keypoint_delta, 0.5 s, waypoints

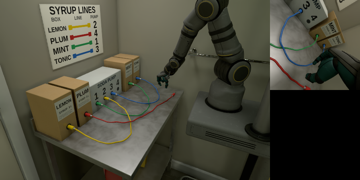R 170 427 958, 20 96 18, -66 0 75, 19, tips 13 18 104, 13 62 106, 5 37 62. Base. Camera 539, 0 43 90, 100 0 0

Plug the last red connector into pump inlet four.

R547560525547463568533471551t499500500i500500500m499500500 B500500500
